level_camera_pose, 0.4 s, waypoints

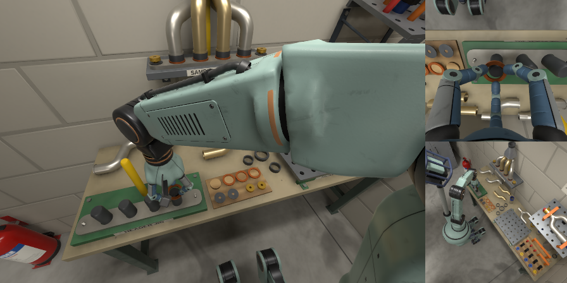R -115 413 221, 1 100 0, -97 1 26, 32, tips 0 -25 145, 21 11 145, -21 11 145. Base. Head -14 45. Camera 1281, 0 70 71, 100 0 0
R471603305501600500403501526032t500500500i500500500m500500500 B500500500 E500500

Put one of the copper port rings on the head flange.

R470607306502600500403502526017t500503499i494497498m506497498
